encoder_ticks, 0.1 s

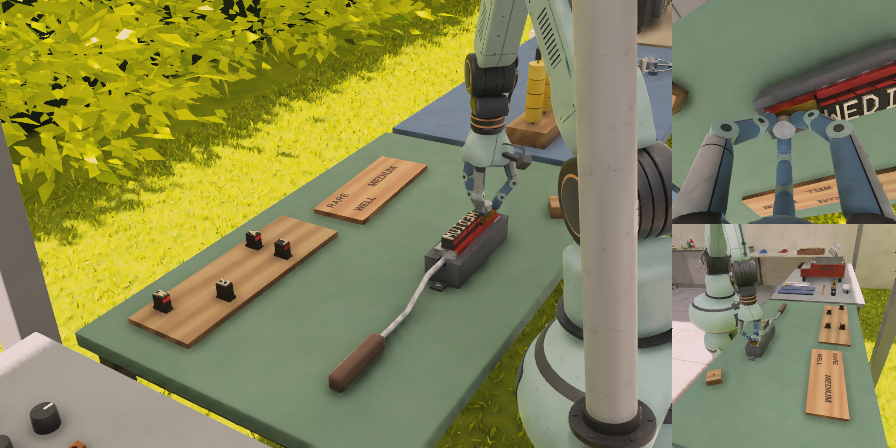R joints 45 26 117 9 31 -90, 289 -310 81, -1 -1 -100, 78 62 -1, 20, tips 0 -18 146, 16 8 146, -15 9 146. Torso joints 283. Base. Camera -230 879 745, 52 -71 -48, -82 -56 -5
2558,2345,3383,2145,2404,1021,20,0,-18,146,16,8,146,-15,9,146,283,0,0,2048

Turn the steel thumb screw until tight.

2558,2343,3384,2144,2404,1341,5,0,-4,139,-4,-2,135,3,-2,135,283,0,0,2048
